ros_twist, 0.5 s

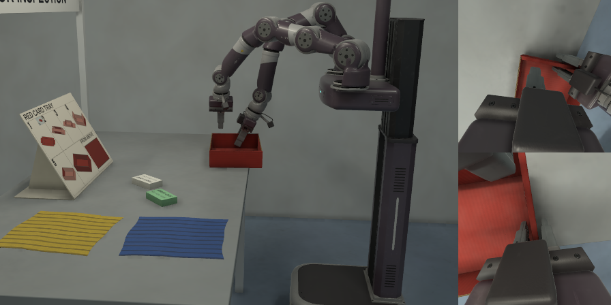R 473 -127 31, 43 -7 -90, 12 -98 14, 28. L 543 -91 108, 4 -29 -95, -99 -13 0, 0. Base. Camera 266 2084 580, 11 -96 -26, -99 -11 1

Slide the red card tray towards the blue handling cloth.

right_twist: {linear: {x: 0.000, y: 0.000, z: 0.000}, angular: {x: 0.00, y: 0.00, z: 0.00}}
right_gripper: {position: 0.028}
left_twist: {linear: {x: -0.010, y: 0.022, z: 0.023}, angular: {x: 0.03, y: 0.01, z: 0.00}}
left_gripper: {position: 0.000}
cmd_vel: {linear: {x: 0.000, y: 0.000}, angular: {z: 0.000}}
